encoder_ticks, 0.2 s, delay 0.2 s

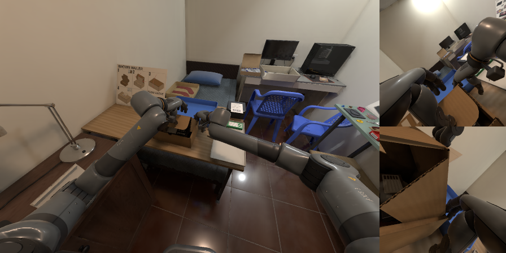R joints 58 39 -67 88 31 -42 51, 699 -1 62, 23 12 -97, 86 44 26, 66, tips 17 5 123, 27 88 125, 6 88 124, -16 88 121. L joints 29 35 -24 121 28 -72 26, 612 98 188, 31 -14 -94, -85 40 -34, 56, tips 17 -11 124, 27 -83 125, 6 -83 124, -16 -83 121. Torso joints 624. Base. Head 5 42. Camera 134 8 555, 74 7 -67, 9 -100 0
2703,2487,1288,3053,2397,1568,2625,66,17,5,123,27,88,125,6,88,124,-16,88,121,2382,2446,1773,3428,2369,1234,2341,56,17,-11,124,27,-83,125,6,-83,124,-16,-83,121,624,0,0,2048,2106,2525

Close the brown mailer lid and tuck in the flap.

2696,2484,1287,3060,2384,1566,2630,66,16,5,123,27,88,125,6,89,124,-16,88,121,2355,2427,1742,3369,2331,1310,2326,56,17,-10,124,27,-82,125,6,-83,124,-16,-83,121,623,0,0,2048,2106,2525
